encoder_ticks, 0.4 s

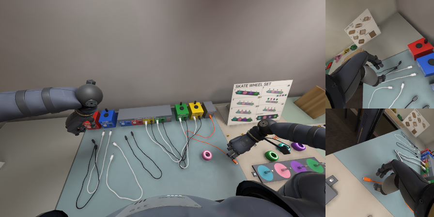R joints 70 88 -113 97 -55 61 62, 270 -429 50, -5 -2 -100, -28 96 -1, 25, tips 15 27 125, 24 66 126, 6 67 125, -10 41 66, -21 39 60. L joints 99 51 -108 122 -100 114 -10, 420 300 244, 5 1 -100, 17 -99 0, 24, tips 15 -27 124, 23 -66 125, 6 -67 125, -10 -40 66, -21 -39 60. Torso joints 773. Base. Head -7 50. Camera 127 -10 680, 64 -8 -77, -12 -99 0
2849,3044,758,3157,1418,2743,2754,25,15,27,125,24,66,126,6,67,125,-10,41,66,-21,39,60,3175,2632,823,3436,908,3344,1931,24,15,-27,124,23,-66,125,6,-67,125,-10,-40,66,-21,-39,60,773,0,0,2048,1969,2616

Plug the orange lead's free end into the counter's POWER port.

2824,3025,746,3140,1394,2756,2674,25,15,27,125,24,66,126,6,67,125,-10,41,65,-21,39,59,3175,2632,823,3435,908,3344,1931,25,15,-27,124,24,-67,125,6,-67,125,-10,-40,66,-21,-38,60,773,0,0,2048,1969,2616
